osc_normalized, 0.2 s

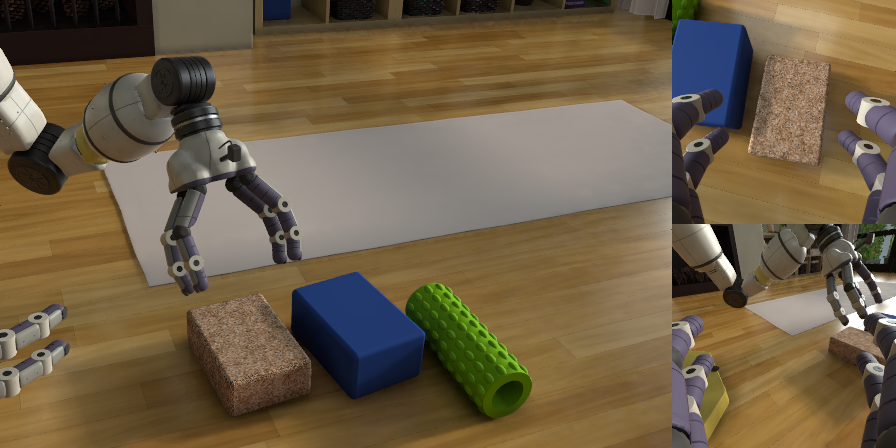R 448 -119 254, 15 99 -7, 99 -16 -3, 202, tips 29 -117 235, 29 116 235, -29 116 235, -29 -116 235. L 772 172 186, 36 -45 -82, -78 -63 0, 159, tips 29 92 235, 29 -92 235, -29 -92 234, -29 92 235. Camera 954 -978 924, -2 87 -49, 100 5 5

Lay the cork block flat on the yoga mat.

[0.000, 0.000, 0.000, 0.000, 0.000, 0.000, -1.00, 0.000, 0.000, 0.000, 0.000, 0.000, 0.000, 0.000, 0.000, 0.000, 0.000, 0.000, 0.000, 0.024, -0.096, -0.022, -0.001, -0.001, -0.102, -0.60, 0.000, 0.000, 0.000, 0.000, 0.000, 0.000, 0.000, 0.000, 0.000, 0.000, 0.000, 0.000]
